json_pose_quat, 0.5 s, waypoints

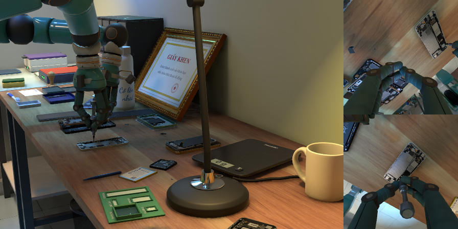R 514 -82 69, 0 0 -100, 63 -78 0, 3, tips 0 -9 145, 12 8 146, -12 13 145. L 580 46 55, -29 -12 -95, -70 -65 29, 0, tips 0 6 145, 12 -4 146, -12 -3 146. Base. Camera 172 -1256 391, 43 87 -25, 90 -45 -2
{"right": {"position": [0.514, -0.082, 0.069], "rotation": [0.002, 0.942, 0.335, 0.001], "gripper": 0.003, "thumb": [0.000, -0.009, 0.145], "index": [0.012, 0.008, 0.146], "middle": [-0.012, 0.013, 0.145]}, "left": {"position": [0.580, 0.046, 0.055], "rotation": [0.112, 0.903, -0.400, -0.109], "gripper": 0.000, "thumb": [0.000, 0.006, 0.145], "index": [0.012, -0.004, 0.146], "middle": [-0.012, -0.003, 0.146]}, "base": [0.000, 0.000, 0.000]}

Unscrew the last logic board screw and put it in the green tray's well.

{"right": {"position": [0.516, -0.083, 0.063], "rotation": [0.000, 0.998, 0.055, 0.005], "gripper": 0.000, "thumb": [0.000, 0.011, 0.135], "index": [0.012, -0.001, 0.142], "middle": [-0.012, -0.009, 0.135]}, "left": {"rotation": [0.115, 0.903, -0.400, -0.106], "thumb": [0.000, 0.004, 0.144], "index": [0.012, -0.002, 0.145], "middle": [-0.012, -0.002, 0.146]}, "base": [0.001, 0.000, 0.000]}
